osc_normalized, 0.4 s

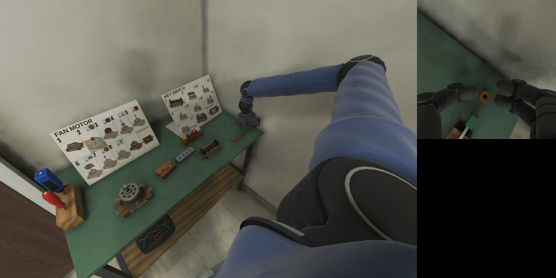R 663 -839 32, 16 -47 -87, -77 -61 18, 28, tips 0 -26 159, 15 24 160, -15 24 160. Base. Camera 120 -61 757, 57 -45 -69, -62 -79 0

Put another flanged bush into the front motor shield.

[-0.012, 0.004, -0.118, 0.010, 0.013, 0.000, 0.64, 0.000, 0.000, 0.000, 0.000, 0.000, 0.000, 0.000, 0.000, 0.000, 0.000, 0.000, 0.000]
